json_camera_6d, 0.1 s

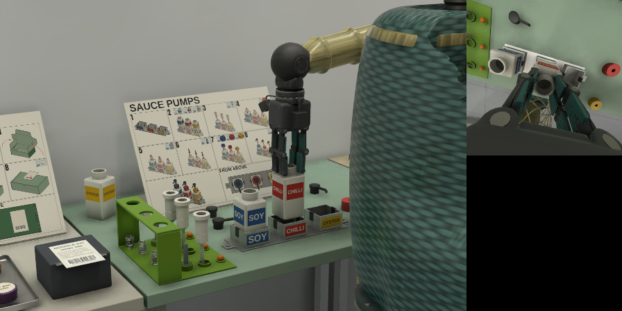R 124 20 1740, 0 96 27, 87 -13 47, 33. Camera 660, -1 -96 -27
{"arm": {"position": [0.124, 0.020, 1.740], "rotation": [-0.485, -0.238, 0.842, 0.875, -0.131, 0.467], "gripper": 0.033}}

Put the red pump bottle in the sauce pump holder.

{"arm": {"position": [0.125, 0.023, 1.739], "rotation": [-0.483, -0.237, 0.843, 0.876, -0.129, 0.465], "gripper": 0.000}}
